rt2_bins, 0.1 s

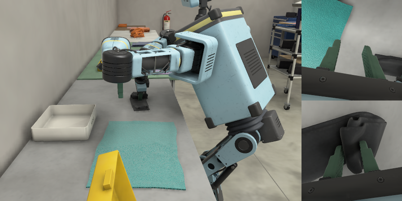R 442 63 829, 33 -35 -87, 61 -63 48, 30. L 357 330 932, 1 0 -100, 68 -74 1, 41. Base. Camera -416 1259 1330, 52 -79 -34, -84 -55 -1

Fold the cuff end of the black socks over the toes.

0 126 130 130 128 128 128 186 128 128 128 128 128 128 161 128 128 128
